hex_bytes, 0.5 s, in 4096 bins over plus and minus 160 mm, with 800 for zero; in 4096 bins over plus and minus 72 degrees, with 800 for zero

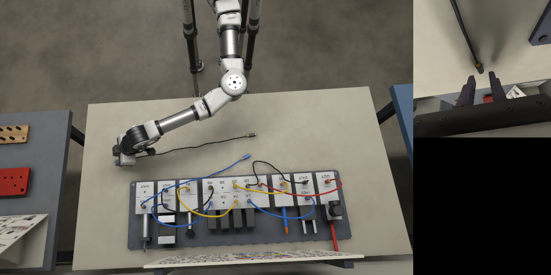R -389 1071 290, -56 82 -12, 20 -1 -98, 28. Base. Camera 1110, -4 94 33, 100 4 0

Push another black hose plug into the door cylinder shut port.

8AC7F08EB804800806BFC800800800
